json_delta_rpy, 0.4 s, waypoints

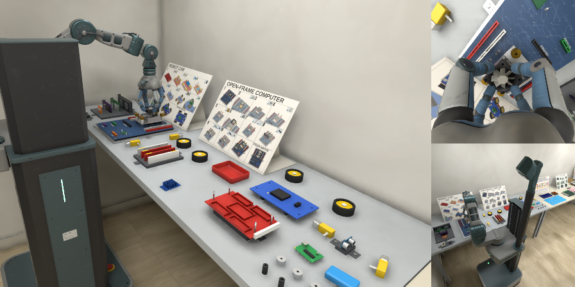R 148 -508 105, 0 0 -100, 100 0 0, 54, tips 0 -36 157, 35 0 157, 0 36 157, -37 0 157. Base. Camera -1227 179 558, 72 -58 -39, -61 -79 5

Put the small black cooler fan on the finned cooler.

{"arm": {"position": {"x": -0.5, "y": 0.1, "z": 0.3}, "grip": 0.24, "thumb": {"thumb_x": 0.0, "thumb_y": 19.1, "thumb_z": -7.0}, "index": {"index_x": -28.0, "index_y": 2.0, "index_z": -12.0}, "middle": {"middle_x": 3.0, "middle_y": -32.0, "middle_z": -14.0}, "ring": {"ring_x": 32.0, "ring_y": 2.0, "ring_z": -14.0}}, "base": {"forward": 20.0, "left": -0.1, "turn_left": -0.7}}
